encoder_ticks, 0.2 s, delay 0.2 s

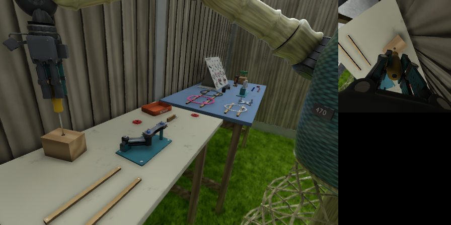R joints 120 12 42 65 -44 -72 17, 935 -78 219, -1 -1 -100, 27 -96 0, 24. Torso joints 594. Camera 609 415 369, -2 -93 -38, -100 0 6
3409,2182,2531,2784,1545,1225,2242,24,594

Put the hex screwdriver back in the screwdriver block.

3407,2181,2529,2786,1545,1230,2243,15,594
